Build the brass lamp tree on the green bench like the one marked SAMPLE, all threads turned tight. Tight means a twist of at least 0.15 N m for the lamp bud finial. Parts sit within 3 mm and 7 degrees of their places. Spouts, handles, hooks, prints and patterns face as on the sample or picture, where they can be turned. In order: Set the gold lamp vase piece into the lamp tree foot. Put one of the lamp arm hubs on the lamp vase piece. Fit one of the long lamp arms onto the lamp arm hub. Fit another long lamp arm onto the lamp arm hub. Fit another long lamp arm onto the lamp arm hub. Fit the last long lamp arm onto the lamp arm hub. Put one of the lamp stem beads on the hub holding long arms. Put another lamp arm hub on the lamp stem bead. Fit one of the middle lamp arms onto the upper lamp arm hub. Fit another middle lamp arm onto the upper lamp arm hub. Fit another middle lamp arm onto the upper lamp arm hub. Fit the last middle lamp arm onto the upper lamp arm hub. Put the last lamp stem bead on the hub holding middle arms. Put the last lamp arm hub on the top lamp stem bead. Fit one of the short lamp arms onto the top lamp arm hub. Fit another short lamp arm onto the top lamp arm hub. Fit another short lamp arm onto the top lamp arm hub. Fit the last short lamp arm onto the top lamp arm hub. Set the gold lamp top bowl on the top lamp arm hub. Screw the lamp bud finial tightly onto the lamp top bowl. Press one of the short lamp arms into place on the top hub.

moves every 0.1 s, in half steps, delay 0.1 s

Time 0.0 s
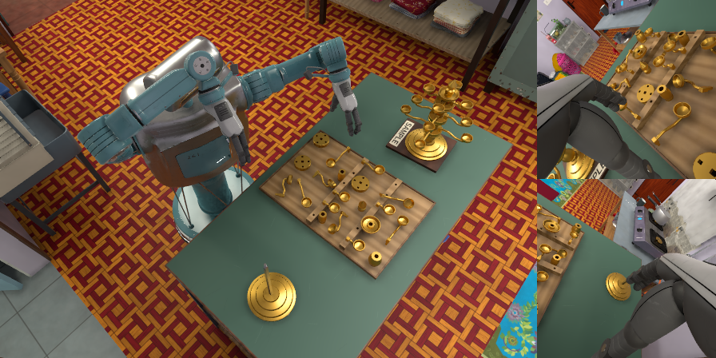C557 R466699406500600500548500412096t515488623i521606624m504606625e394670390 L545738457500600500453500588096t515512623i521394624m504394625e536737533

hold
Lm500502500
Li498500500m500519499
Li496500500m500544485
Li495500500m501555462
Lm502541456
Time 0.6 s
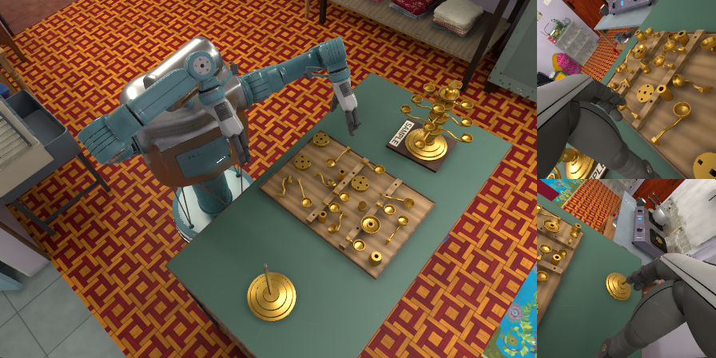C557 R466699406500600500547500412096t515488623i521606624m504606625e394670390 L545738457500600500453500588080t515512623i518394624m504438610e536737533

Li498500500
Lm501504487
Lm501501493
Lm500500495
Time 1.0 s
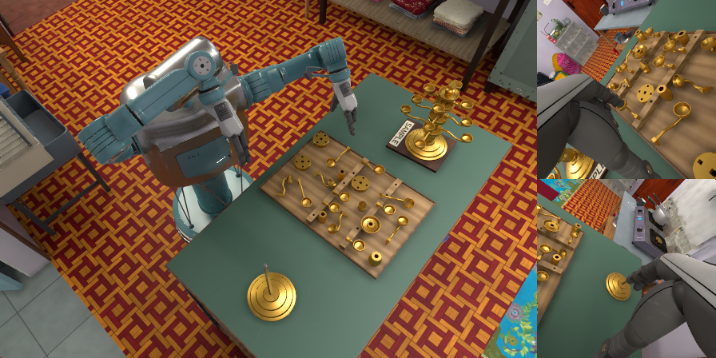C557 R466699406500600500547500412096t515488623i521606624m504606625e394670390 L545738457500600500453500588072t515512623i516395624m506456578e536737533

R500498500 L500498500
R499490502e502494501 L499490502e501496498
R499482504e501488502 L499482502e503488497
R499474504e499480504 L499474502e502478499
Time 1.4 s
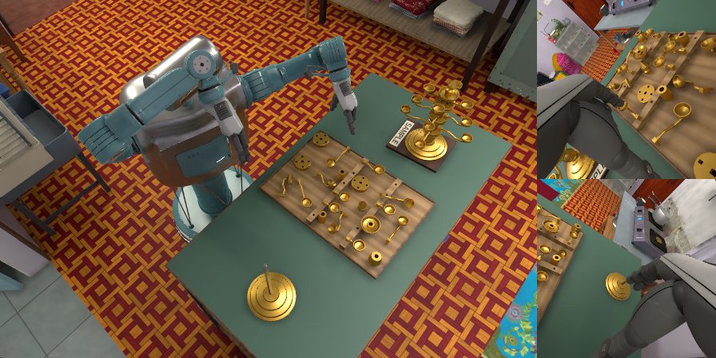C557 R466697406500600500547500412096t515488623i521606624m504606625e394669390 L545736457500600500453500588072t515512623i516395624m506456574e536735533

R499468502e498474506 L498468501e500470500
R499460502498500499500e496466507 L498458499498500499500e499460502
R498452501e496462509 L499452502e499452504
R498446501e495460513 L499446502e501448502
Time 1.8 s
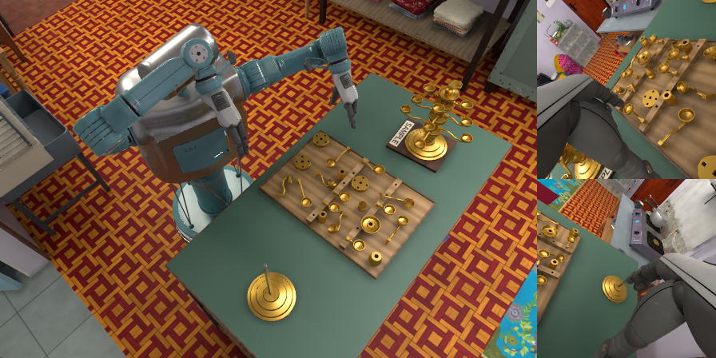C557 R465689406500600499548499412096t515488623i521606624m504606625e393662392 L544728457500600499453501588072t515512623i516394624m506456574e536727533

R500450500e496462514 L500450500e502450501
R500456500e497464512 L501456498e499454502
R500458500e496462509 L500460500e499454504
R500456500e493460511 L500456500e498450506
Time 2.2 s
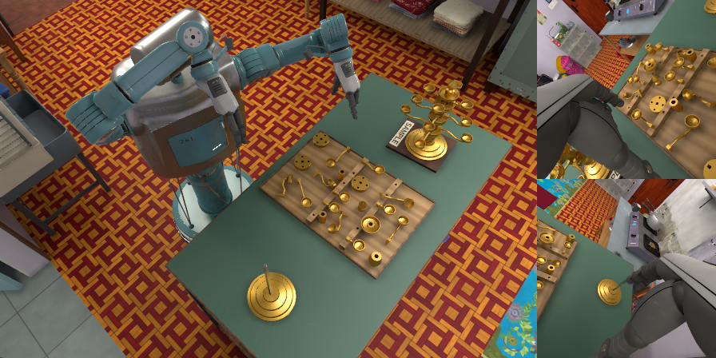C557 R465679407500600499547499412096t515488623i521606624m504606625e393654395 L544718457500600499453501588072t515512623i516394624m506456574e537717533

R500458500e493460511 L500456500e498452506
R500458500e496462509 L500458500e498452506
R501460498e496462509 L500460500e496452507
R500460500e496462509 L500460500e496454507
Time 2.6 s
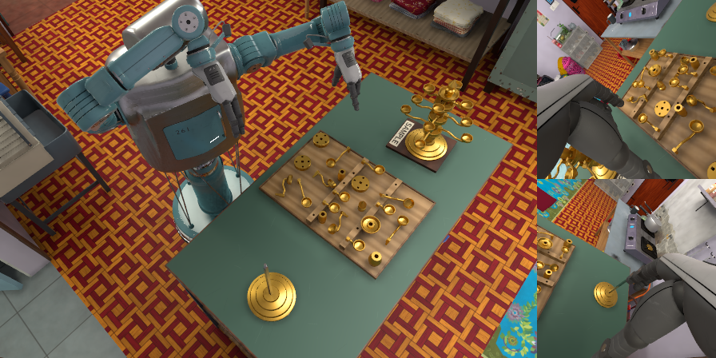C557 R465670407500600499548499412096t515488623i521606624m504606625e392645397 L544708457500600499453501588072t515512623i516394624m506456574e536707535

R500458500e496462509 L500458500e497452505
R500458500e496460509 L500458500e497452505
R501456498e496458509 L500456500e497450505
R501458498e496458509 L500458500e496448507
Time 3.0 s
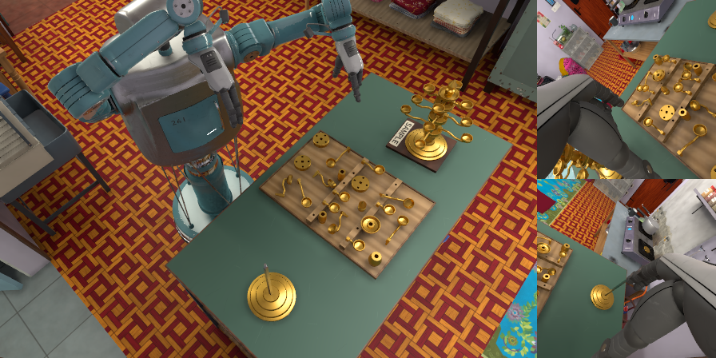C557 R465661406500600499547499412096t515488623i521606624m504606625e391637399 L544700457500600499453501588072t515512623i516394624m506456574e536696536

R500456500e496458509 L500456500e496448507
R500454500e497458510 L500456500e497448505
R502456501e496458509 L501456498e497448505
R500458500e496458509 L500456500e497448505
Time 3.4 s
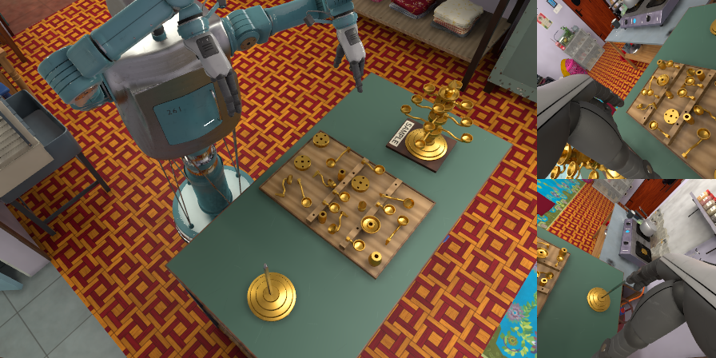C557 R465651406500600499547499412096t515488623i521606624m504606625e390628401 L544690457500600499453501588072t515512623i516394624m506456574e535685537

R501460498e496460507 L500458500e497450505
R501458498e496460507 L500458500e497450505
R501458498e498460508 L501458498e497450503
R500458500e498460508 L500458500e497450503
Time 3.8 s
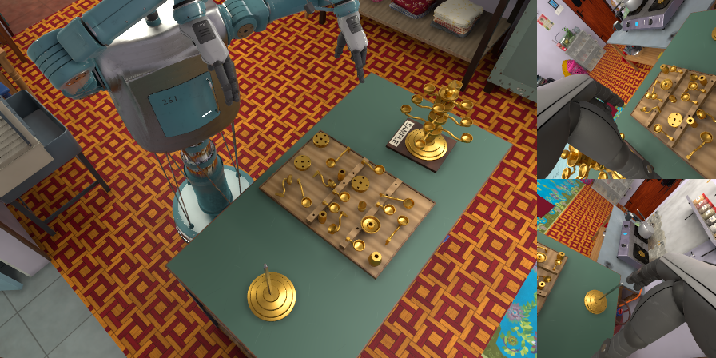C557 R465642406500600499547499412096t515488623i521606624m504606625e389619403 L544681457500600499453501588072t515512623i516394624m506456574e534674538

R502460501e498462506 L500460500e497452503
R502458501e498460506 L500460500e497450503
R501456498e498458508 L502454499500500500500e497446503
R501460498e497460505 L502458499e497450503
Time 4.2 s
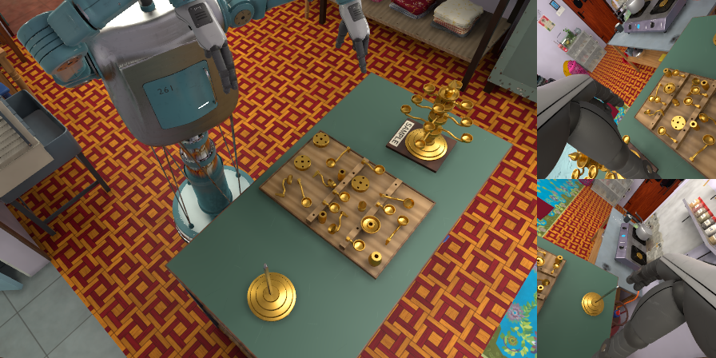C557 R466633406500600499548499412096t515488623i521606624m504606625e389611404 L545672457500600499453501588072t515512623i516394624m506456574e534664539

R501460498502500501500e498460506 L500460500e497452503
R500458500e499460504 L500460500e497452503
R500460500e499460504 L500460500e497452503
R500466500e498462501 L500466500e497456503
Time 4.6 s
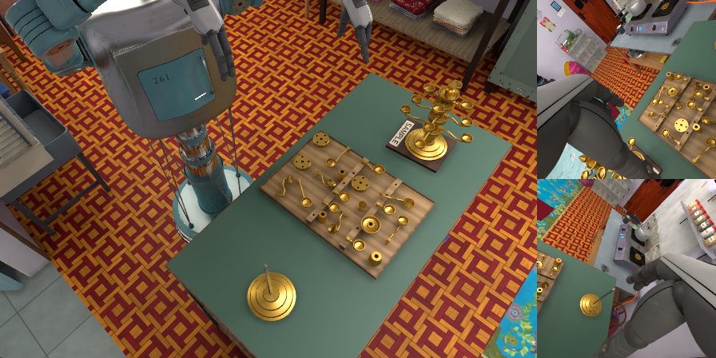C557 R466625406500600500548500412096t515488623i521606624m504606625e389602405 L545664457500600499453501588072t515512623i516394624m506456574e533654540

R501474498e498468499 L500474500e499466502
R501482498e498478499 L501482498
R501490498e500490500 L501490498500500500500
hold
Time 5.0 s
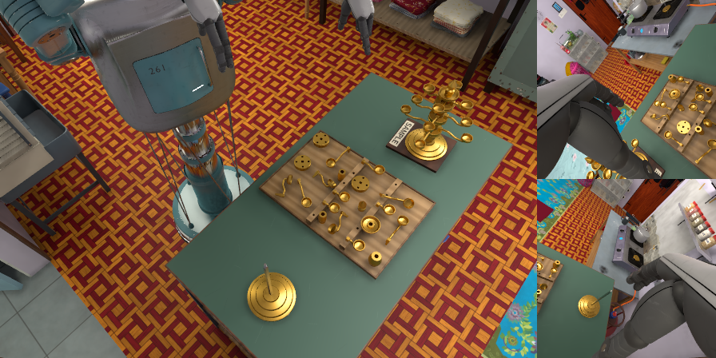C557 R466621406500600500547500412096t515488623i521606624m504606625e389598405 L545660457500600500453500588072t515512623i516394624m506456574e533648541

hold
hold
hold
R485498511e483488502
R466498518e462476503
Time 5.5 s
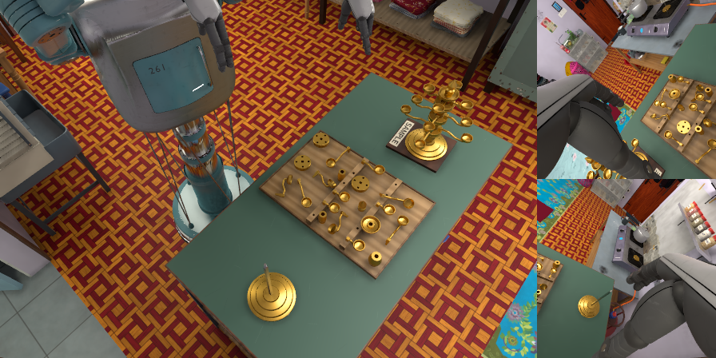C557 R465621406500600500548500412096t515488623i521606624m504606625e388597405 L545660456500600500452500588072t515512623i516394624m506456574e533648541

R445498527e443468504
R433500534e434468506
R426500539e427464512
R421498541e427472510
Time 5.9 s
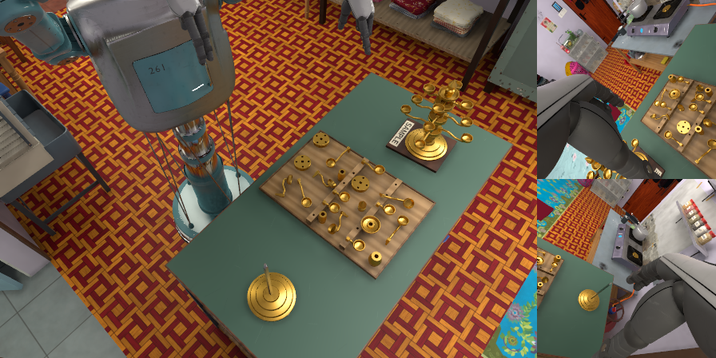C557 R452621413500600500548500412096t515488623i521606624m504606625e374590407 L545660457500600500452500588072t515512623i516394624m506456574e533648541

R423498540e436482506
R428500537
R441500530
R457498524
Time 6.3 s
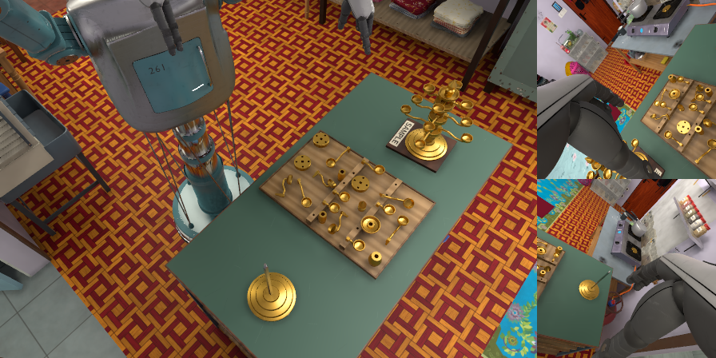C557 R437621421501600500548499412096t515488623i521606624m504606625e362587407 L545660457500600500452500588072t515512623i516394624m506456574e533648541

R476498512
hold
hold
hold
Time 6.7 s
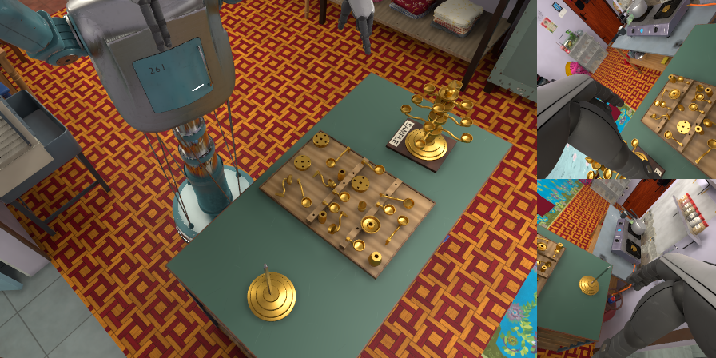C557 R434621422500600500547500412096t515488623i521606624m504606625e360587408 L545660457500600500452500588072t515512623i516394624m506456574e533648541

hold
B501500500
B509498500
B524495500
B539493500
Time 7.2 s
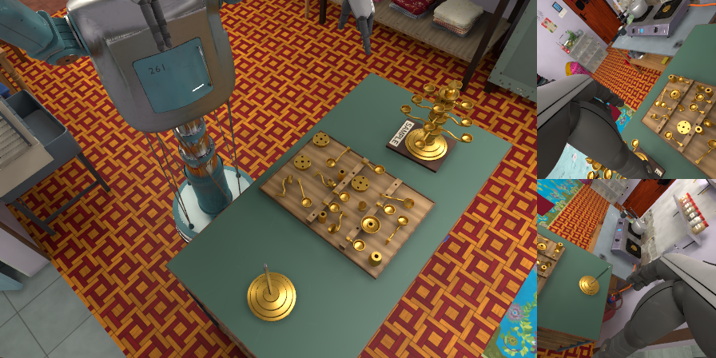C557 R434620421500600500547500412096t515488623i521606624m504606625e362587403 L545659455500600499452501588072t515512623i516394624m506456574e534648536

B547492500
B546492500
B536493500
B520496500
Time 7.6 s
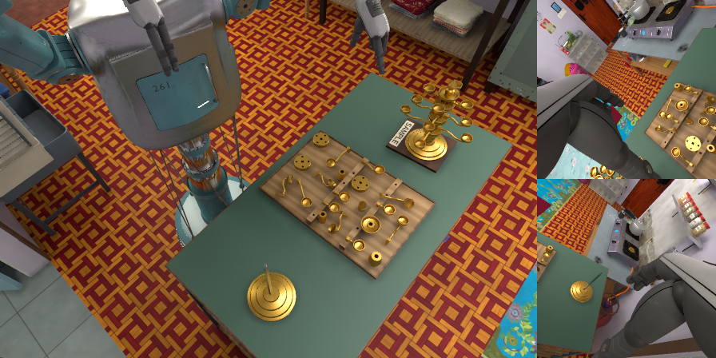C557 R442621400500600500547500412096t515488623i521606624m504606625e368587385 L552660434500600500452500588072t515512623i516394624m506456574e540648518

B505499496
B498500484
B497501467
B499500451
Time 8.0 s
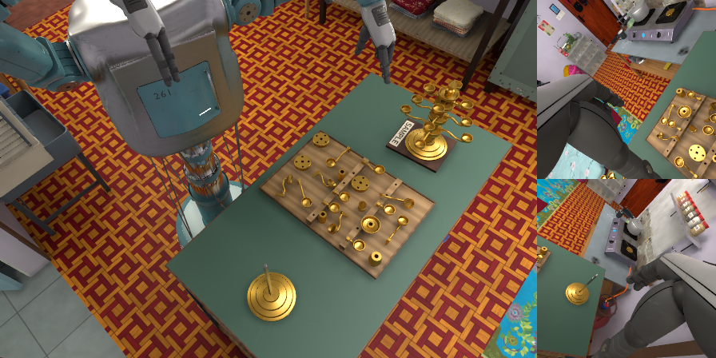C557 R440620398500600500545500410096t515488623i521606624m504606625e364587386 L551660429500600500455500589072t515512623i516394624m506456574e543648510

B500500441
B501500436
B501500436
B500500442
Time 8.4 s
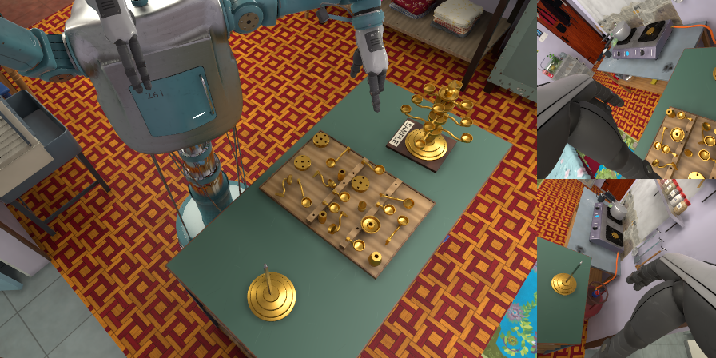C557 R427621394500600500528500404096t515488623i521606624m504606625e350587397 L542660404500600500472500596072t515512623i516394624m506456574e549648485

B500500453
B500500468
B500500485
hold
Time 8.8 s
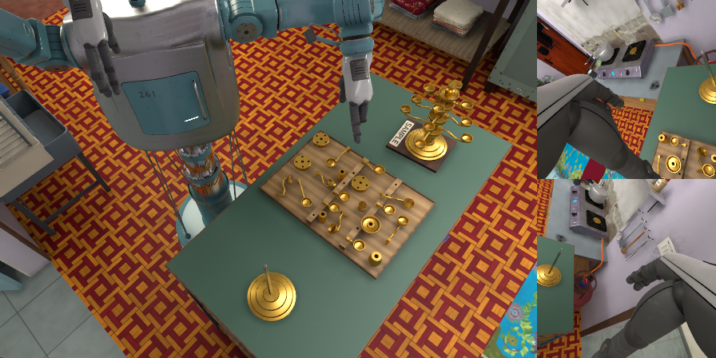C557 R418621393500600500515500401096t515488623i521606624m504606625e343587404 L533660388500600500485500599072t515512623i516394624m506456574e551648471

hold
hold
hold
hold
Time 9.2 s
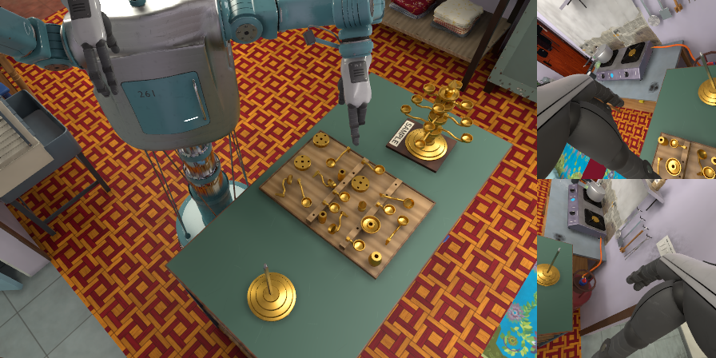C557 R418621393500600500515500401096t515488623i521606624m504606625e343587404 L534660388500600500485500599072t515512623i516394624m506456574e551648471

hold
hold
Re500500500 Le500508494
hold
Re500500500 Le501514490
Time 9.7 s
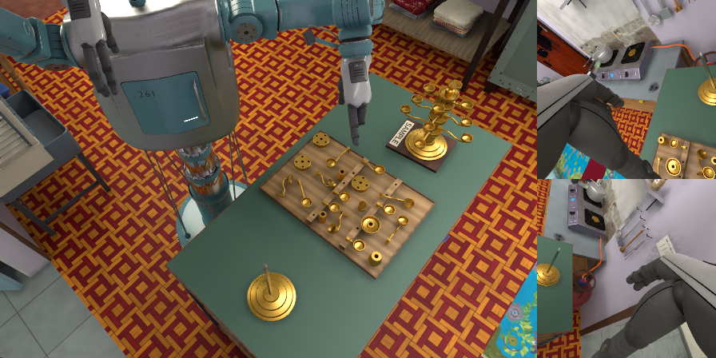C557 R418621393500600500515500401096t515488623i521606624m504606625e343587404 L533660388500600500485500599072t515512623i516394624m506456574e551649471

Le500522484
Le500524484
Le499526479
Le497536470
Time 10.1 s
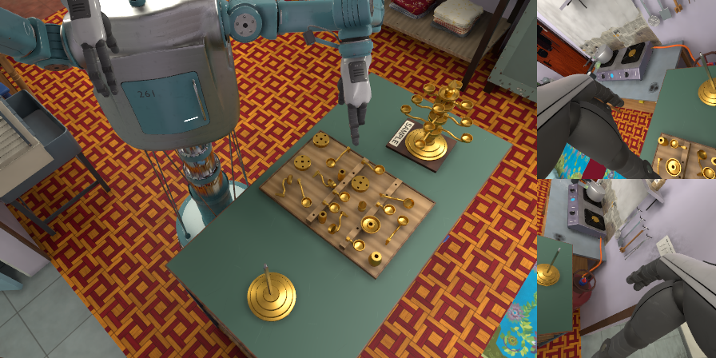C557 R418621393500600500515500401096t515488623i521606624m504606625e343587404 L534660388500600500485500599072t515512623i516394624m506456574e551654467

L499500498t500498501i500502501e496532468
L495498486500498500500t500493501i500507501e500492485
L493496471499494502500t500488501i500511501
L493510455498490506500t500487501i500512501
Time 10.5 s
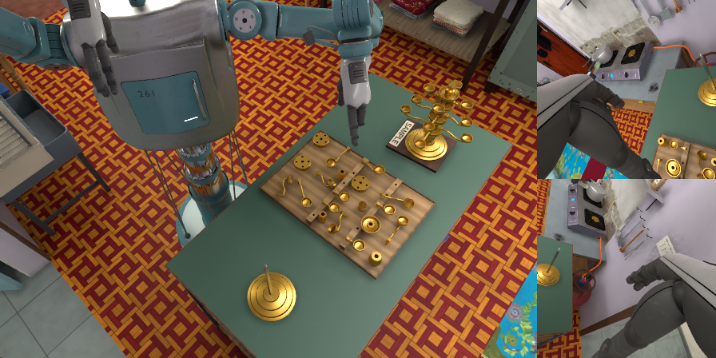C557 R418621393500600500515500401096t515488623i521606624m504606625e343587404 L533659386500600500484500599066t515509624i516400625m506456574e551654463

L493528438498486508500t500490500i499513500
L499552425497480510500t500495499i499513500
L508568421497474512500t500497498i500512500
L519582428495470513500t500492500i500505500
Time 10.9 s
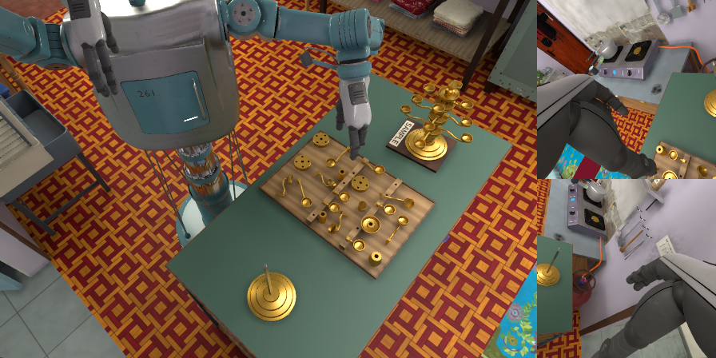C557 R418621393500600500515500401096t515488623i521606624m504606625e343587404 L532667373494600498472500596045t515496625i515416625m506456574e548662452

L527590435492468514500t500489500i500504500
L539598444490464516500t500493500i501507499m500500499
L548602452489460518500t500501500i500502500m501500500
L551604464487460517500t500498500i500499500
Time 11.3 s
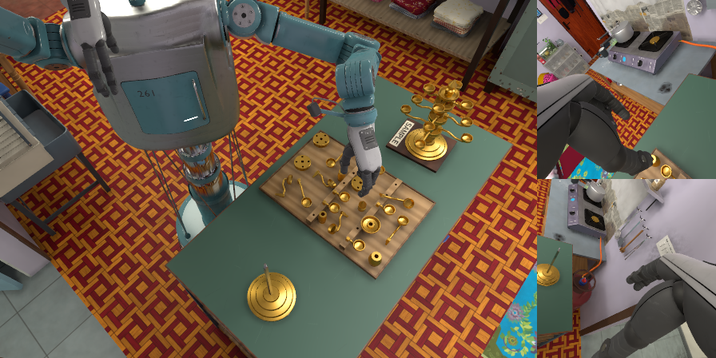C557 R418621393500600500515500401096t515488623i521606624m504606625e343587404 L538686359484598491450500586032t515487625i516424625m506456574e546671450

L553606472486460515500t500493500i500505500m500500499
L555608481486458515500t501483498i502516498m500500497
L553610487484458514500t500499500i500498500m499500500
L549614494484460512500
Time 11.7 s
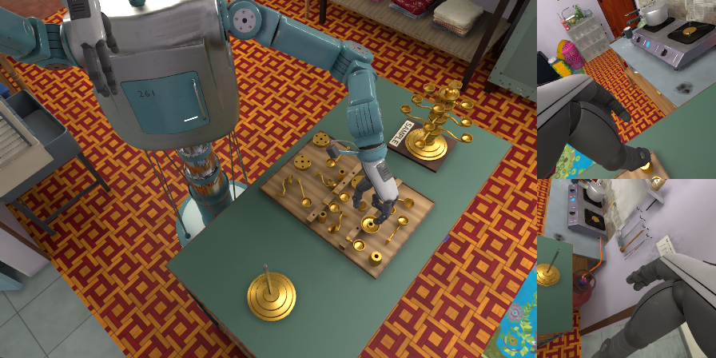C557 R418621393500600500515500401096t515488623i521606624m504606625e343587404 L548708353477594476427499568018t516478624i516433624m506456572e542681453

L546616498483460510500m500500502
L539614502483462508500
L532612504486466507500
L526604505488472505500
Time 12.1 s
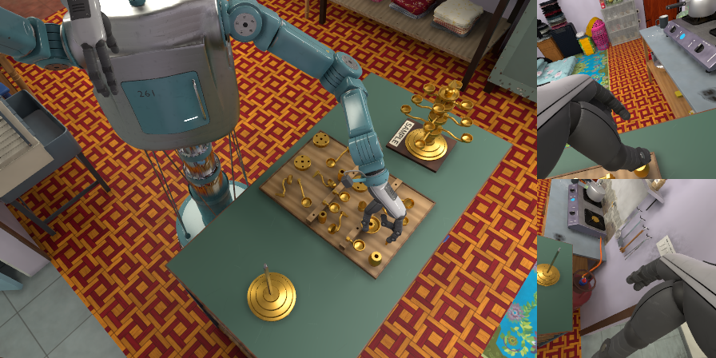C557 R418621393500600500515500401096t515488623i521606624m504606625e343587404 L557731351478589459411500546030t515485625i515422625m506456574e535693455

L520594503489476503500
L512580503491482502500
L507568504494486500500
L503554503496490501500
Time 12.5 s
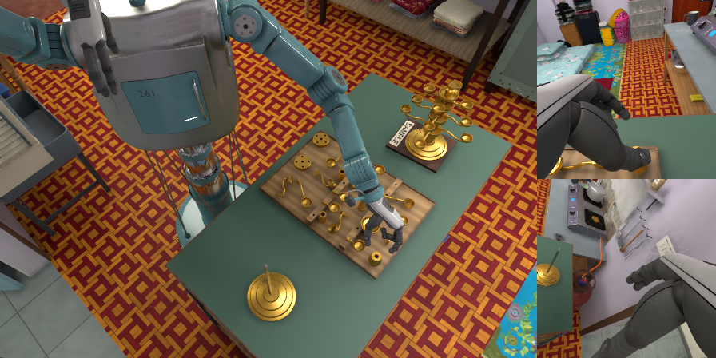C557 R418621393500600500515500401096t515488623i521606624m504606625e343587404 L560749351483585450405500533030t515485625i515422625m506456574e527702454

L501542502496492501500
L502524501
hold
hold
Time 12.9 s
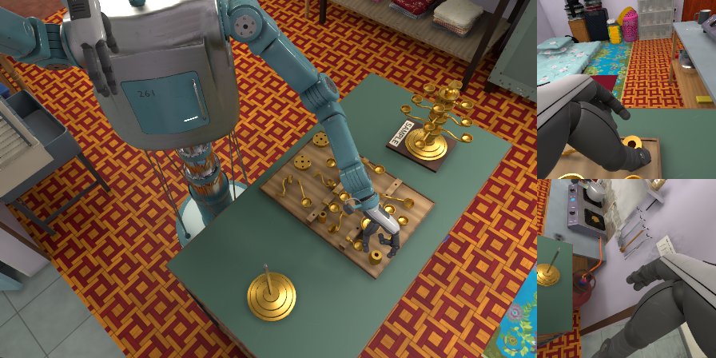C557 R418621393500600500515500401096t515488623i521606624m504606625e343587404 L561757352484584448404500528030t515485625i515422625m506456574e524704453

hold
L506498518
L512500540
L520500565
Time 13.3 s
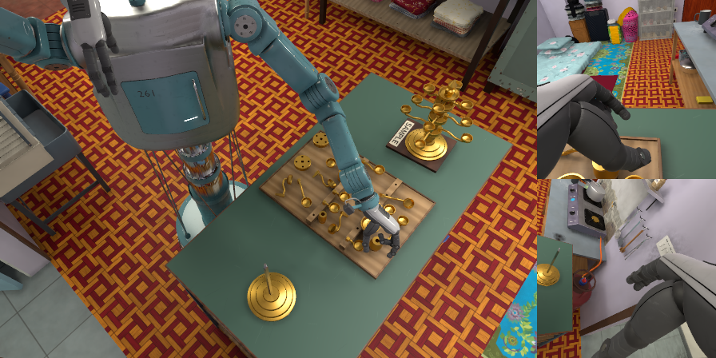C557 R418621393500600500515500401096t515488623i521606624m504606625e343587404 L561757354485584448404500528030t515485625i515422625m506456574e525704457

L523500578e526482575
L521498572e524480566
L514500551e517484548
L508500527
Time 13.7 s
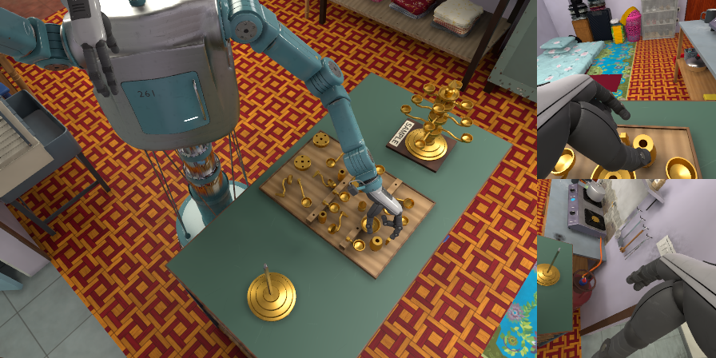C557 R418621393500600500515500401096t515488623i521606624m504606625e343587404 L566757368485584447404500528030t515485625i515422625m506456574e529701470

hold
L500500500
hold
hold
L492494483
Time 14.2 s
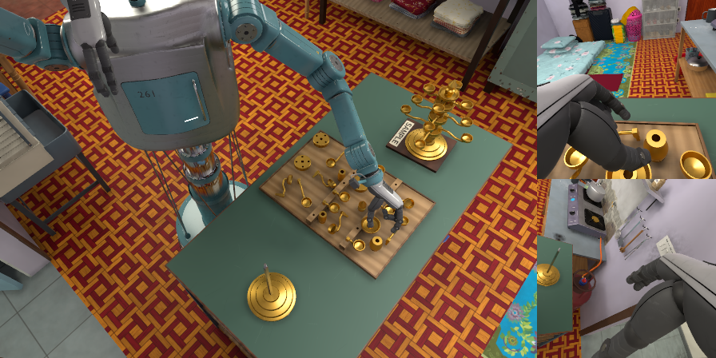C557 R418621393500600500515500401096t515488623i521606624m504606625e343587404 L566757371485584448404500528030t515485625i515422625m506456574e530700471

L486492467
L483498462
L485506469
L492506483
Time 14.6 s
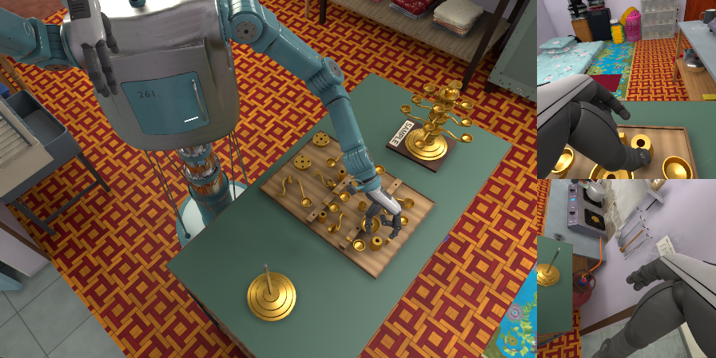C557 R418621393500600500515500401096t515488623i521606624m504606625e343587404 L563756364484584448404500528030t515485625i515422625m506456574e528703466

L497502495
hold
hold
hold
L500522500t500494500i500505500
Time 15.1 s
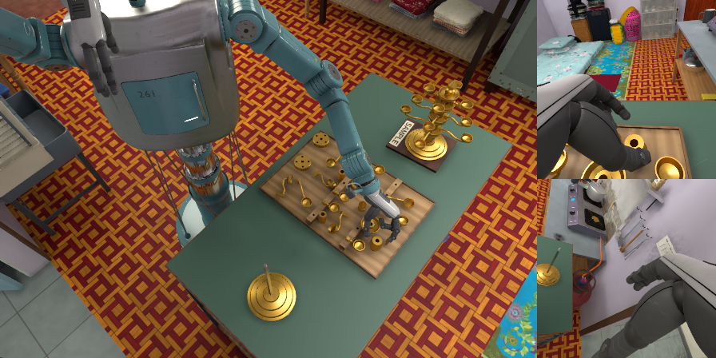C557 R418621393500600500515500401096t515488623i521606624m504606625e343587404 L563757363485584448404500528030t515485625i515422625m506456574e527703465

L502542501
L502542501t500494500
L500528500t500495500i500504500
L498516499t500495500i500504500
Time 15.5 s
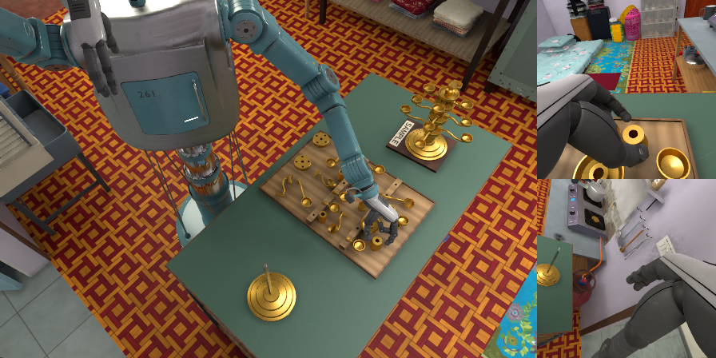C557 R418621393500600500515500401096t515488623i521606624m504606625e343587404 L563764363484584448404500528021t515478625i515427625m506456574e525705463

Lt500495500i500504500
Lt500495500i500504500
Lt500498500i500504500
Lt500501500i500504500
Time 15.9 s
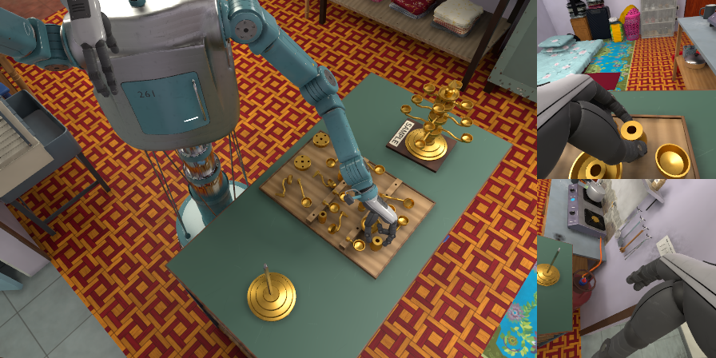C557 R418621393500600500515500401096t515488623i521606624m504606625e343587404 L563765363485584448404500528016t515475625i515432626m506456574e524706462

Lt500493498i500505499m500500499
Lt501486496i501510497m500500497
Lt501481494i502515495
Lt501482495m500500497
Li502515496m500500497
Lm500500497
Lm500500497
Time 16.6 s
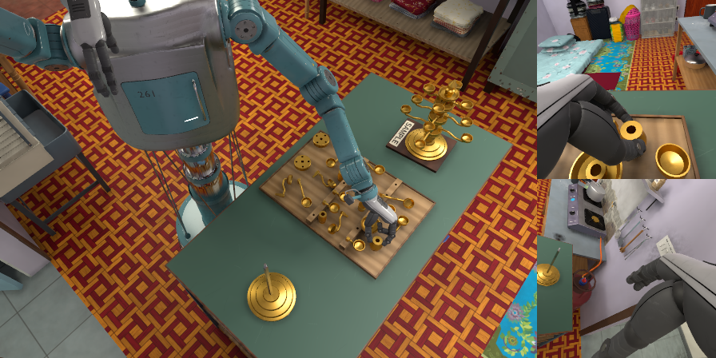C557 R418621393500600500515500401096t515488623i521606624m504606625e343587404 L563765363484584448404500528013t515472624i516432625m507456569e524706462

L500498500
L500480500i502516496m500500497
L500458500
L493432494500502500500m500500497
L482414491500504500500e529472516
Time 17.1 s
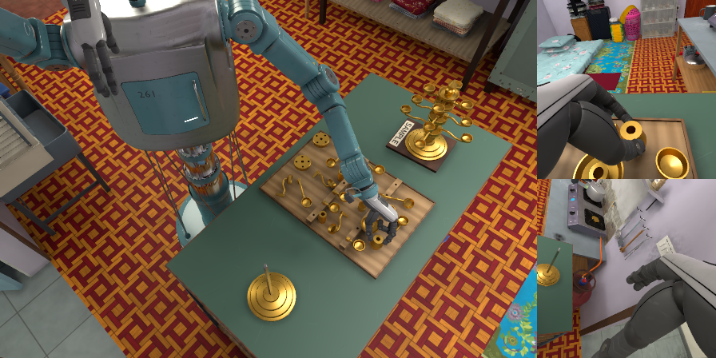C557 R418621393500600500515500401096t515488623i521606624m504606625e343587404 L563760363485584448404500528012t515472624i515432625m507456566e527704465

L465400483e529472509
L446394476500506500500t503484495m500499498e521476499
L430396467500506500500e513486483
L421400463500508500500e506492469
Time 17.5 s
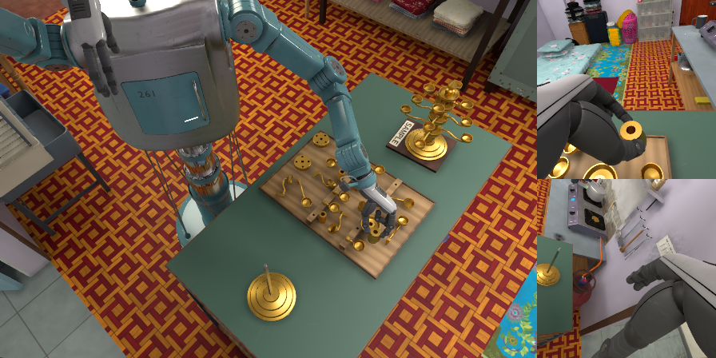C557 R418621393500600500515500401096t515488623i521606624m504606625e343587404 L554739359483584448405500531013t515472624i515432625m507455563e531699465

L414410459500508500500e499498456
L408416455500508500500e492502444
L402424454500508500500e485504432
L401428453499508502500e478506424
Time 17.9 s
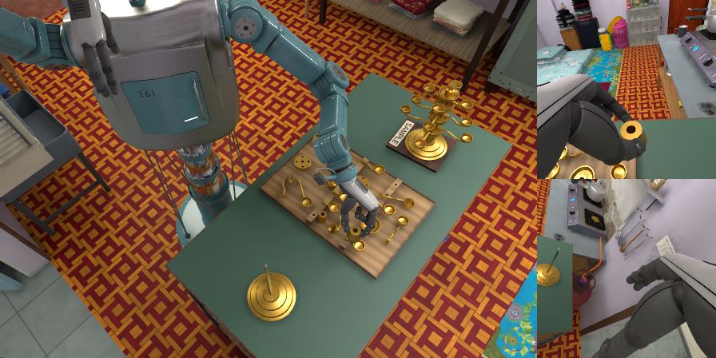C557 R418621393500600500515500401096t515488623i521606624m504606625e343587404 L535721351481584449407500536013t515472624i515432625m507455562e529699453

L397432452499508502500e470504418
L395436452500508500500
L393442450500508500500
L395448450500508500500
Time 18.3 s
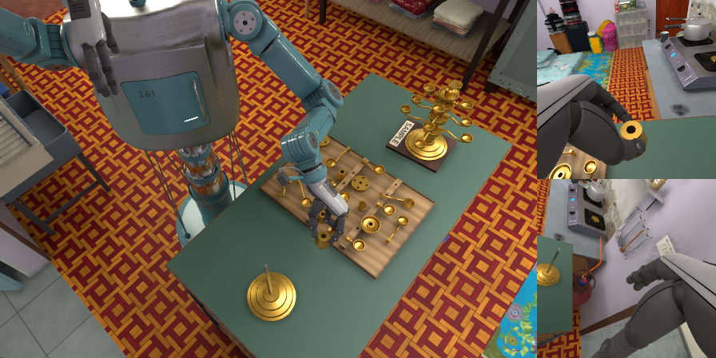C557 R418621393500600500515500401096t515488623i521606624m504606625e343587404 L514707341478584451409500541013t515472624i515432625m507455562e521700435

L402456454500506500500
L411464460499504502500
L424474466499504502500e458486446
L437486471
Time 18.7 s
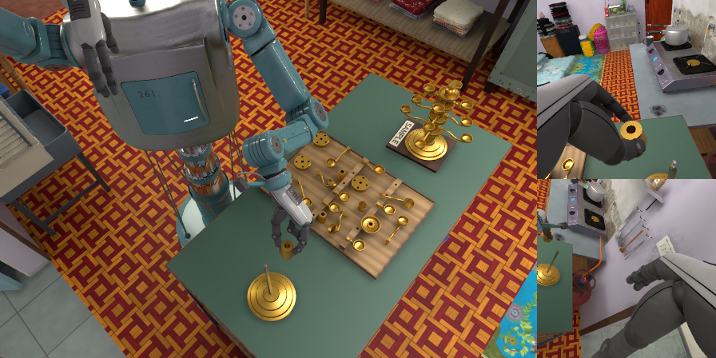C557 R418621393500600500515500401096t515488623i521606624m504606625e343587404 L493698332476584452410500545013t515472624i515432625m507455562e510698420

L459500481498502499500
L476512490
L490512497
hold
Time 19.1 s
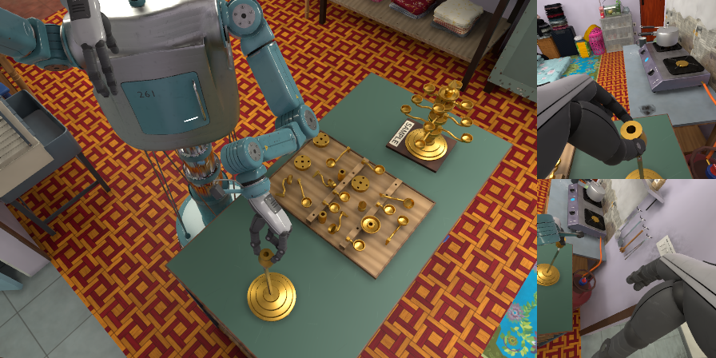C557 R418621393500600500515500401096t515488623i521606624m504606625e343587404 L485699328475584451411500546013t515472624i515432625m507455562e506698417

hold
L500498500
hold
L498500499502500499500
